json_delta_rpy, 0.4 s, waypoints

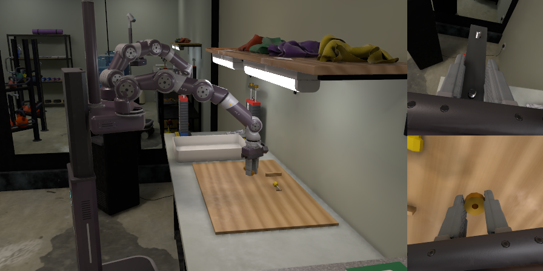R 559 -398 74, -1 1 -100, -97 -24 1, 28. L 583 519 380, 23 84 -48, 96 -27 -1, 31. Base. Camera -276 -1707 662, 40 88 -26, 91 -41 0

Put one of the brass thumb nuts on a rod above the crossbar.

{"right": {"position": {"x": -8.2, "y": 5.5, "z": 12.8}, "rotation": {"roll": 0.0, "pitch": 0.1, "yaw": 0.7}, "grip": 0.00}, "left": {"position": {"x": 0.2, "y": -0.3, "z": 0.0}, "rotation": {"roll": 0.1, "pitch": 0.1, "yaw": 0.0}, "grip": 0.49}, "base": {"forward": 0.0, "left": -0.2, "turn_left": 0.0}}
